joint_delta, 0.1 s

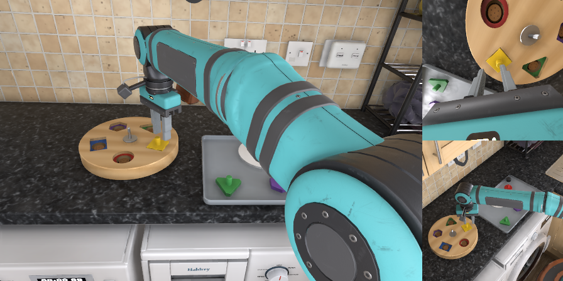R joints -24 8 87 0 85 73, 685 271 86, 0 0 -100, 76 65 0, 32. Camera 49 201 476, 83 -8 -55, -7 -100 5

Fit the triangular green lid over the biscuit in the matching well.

R528449556500495473500
